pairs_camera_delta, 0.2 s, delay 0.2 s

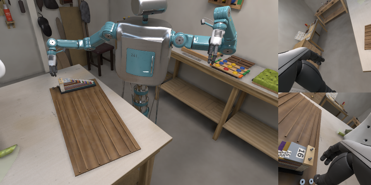R -641 -149 1475, -5 80 59, 7 59 -80, 38, tips 15 21 125, 24 75 126, 6 74 126. L 372 -189 1015, -6 80 59, 23 -57 79, 96, tips 15 12 123, 21 -106 124, 4 -106 125. Base. Camera 937, 5 -81 -59

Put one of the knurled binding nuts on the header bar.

R: position x=-14 y=+57 z=+52 rotation rx=-0.3 ry=+4.3 rz=+3.1 grip=-7 thumb thumb_x=+0 thumb_y=+4 thumb_z=-1 index index_x=+0 index_y=-4 index_z=-1 middle middle_x=+0 middle_y=-3 middle_z=-1 | L: position x=+0 y=+0 z=+0
